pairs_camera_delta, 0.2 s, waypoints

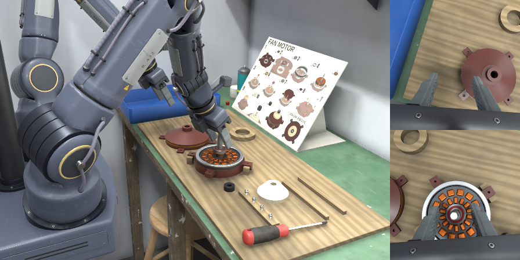R 69 27 1104, 37 67 64, 65 31 -70, 49. L -94 -100 1300, 40 70 59, 55 34 -77, 54. Base. Camera 568, 0 -91 -41

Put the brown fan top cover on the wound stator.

R: position x=+0 y=-39 z=-19 | L: position x=+23 y=+24 z=-27 rotation rx=-0.1 ry=+0.9 rz=+0.4 | base forward=+0 left=+0 turn_left=+0.0
